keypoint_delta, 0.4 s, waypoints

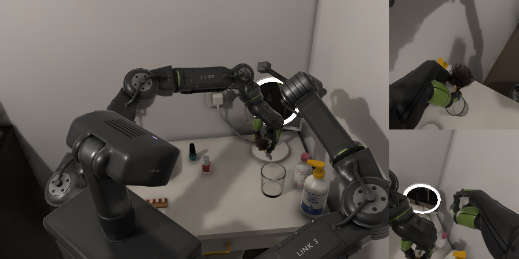R 232 636 875, -10 91 39, 65 -24 72, 0, tips 33 78 94, 29 110 121, 5 40 64, -10 37 58, -22 37 55. L 157 785 860, -9 96 -25, -87 5 49, 3, tips 15 -34 124, 16 -60 125, 7 -45 63, -10 -43 56, -22 -42 51. Camera 1774, -4 63 77, 100 7 0

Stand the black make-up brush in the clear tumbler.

R500500500t500500500i500500500m500500500r500500500l500499500 L519513495495496486488497492t502483494i503517494m500501500r500500500l501501500
